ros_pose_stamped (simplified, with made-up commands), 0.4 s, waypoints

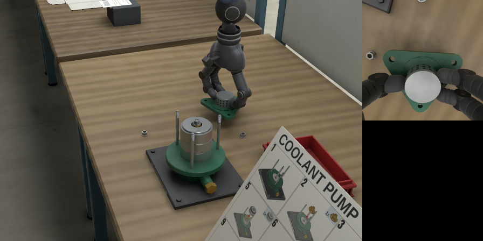R 431 -895 57, 1 0 -100, 81 58 1, 40, tips 0 -33 159, 15 29 160, -15 29 161. Base. Camera -749 -729 752, 84 -3 -54, -3 -100 1
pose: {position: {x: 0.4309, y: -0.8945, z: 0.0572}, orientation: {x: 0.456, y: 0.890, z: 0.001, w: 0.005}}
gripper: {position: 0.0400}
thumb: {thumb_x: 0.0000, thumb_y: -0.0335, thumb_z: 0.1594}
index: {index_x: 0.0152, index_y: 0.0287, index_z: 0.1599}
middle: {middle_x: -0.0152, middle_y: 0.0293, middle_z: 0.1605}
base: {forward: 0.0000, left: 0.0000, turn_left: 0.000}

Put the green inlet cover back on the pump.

pose: {position: {x: 0.3412, y: -0.8600, z: 0.1795}, orientation: {x: 0.506, y: 0.863, z: 0.002, w: 0.003}}
gripper: {position: 0.0257}
thumb: {thumb_x: 0.0000, thumb_y: -0.0187, thumb_z: 0.1522}
index: {index_x: 0.0152, index_y: 0.0163, index_z: 0.1554}
middle: {middle_x: -0.0152, middle_y: 0.0158, middle_z: 0.1558}
